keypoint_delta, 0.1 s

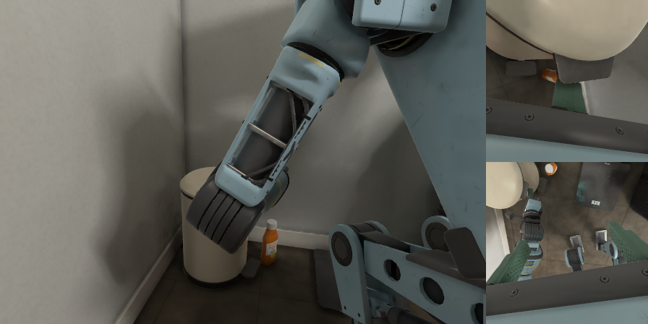R 228 -26 755, 0 100 0, 98 0 19, 110. L 60 410 764, -13 78 61, 54 -46 70, 0. Camera 729, 2 34 94, 100 -5 0

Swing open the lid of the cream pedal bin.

R500500500 L498500505503497503498501497
